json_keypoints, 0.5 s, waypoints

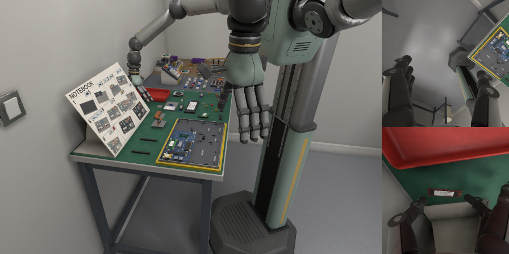R 543 -515 33, 15 22 -96, -83 56 0, 75, tips 0 -47 145, 23 102 129, 0 46 147, -23 101 130. L 397 360 360, 0 0 -100, 1 -100 0, 126, tips 0 76 145, 23 -74 147, 0 -74 147, -23 -74 147. Base. Camera 647 771 620, -28 -81 -52, -94 33 0
{"right": {"points": [524.9, -541.4, 148.3, 582.2, -541.9, 32.7, 503.6, -488.5, 32.6], "thumb": [0.0, -47.2, 145.0], "index": [23.0, 102.3, 129.4], "middle": [0.0, 45.6, 146.6], "ring": [-23.0, 101.5, 130.3]}, "left": {"points": [396.6, 359.7, 479.6, 397.2, 287.2, 359.2, 396.0, 433.3, 359.9], "thumb": [0.0, 75.7, 144.9], "index": [23.0, -74.0, 146.6], "middle": [0.0, -74.0, 146.6], "ring": [-23.0, -74.0, 146.6]}, "base": [0.0, 0.0, 0.000]}

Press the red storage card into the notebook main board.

{"right": {"points": [525.4, -537.2, 133.0, 582.3, -541.3, 17.2, 506.0, -484.1, 17.0], "thumb": [0.0, -47.4, 145.0], "index": [23.0, 102.2, 129.5], "middle": [0.0, 46.2, 146.5], "ring": [-23.0, 102.6, 129.2]}, "left": {"points": [396.4, 359.9, 479.5, 397.0, 287.2, 359.3, 395.8, 433.3, 359.8]}, "base": [0.0, 0.1, 0.000]}
